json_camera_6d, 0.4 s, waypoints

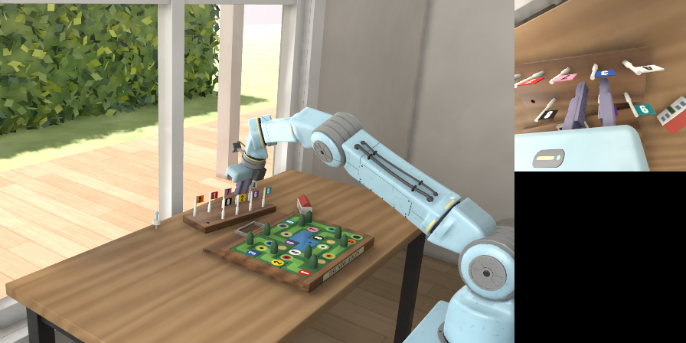R -38 51 1626, -28 82 50, 68 -20 70, 18. Base. Camera 1407, 5 -95 -31
{"arm": {"position": [-0.038, 0.051, 1.626], "rotation": [-0.675, -0.536, 0.507, 0.684, -0.195, 0.703], "gripper": 0.018}, "base": [0.000, 0.000, 0.000]}

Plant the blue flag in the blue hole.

{"arm": {"position": [-0.051, 0.076, 1.641], "rotation": [-0.669, -0.540, 0.512, 0.690, -0.193, 0.698], "gripper": 0.018}, "base": [0.000, 0.000, 0.000]}
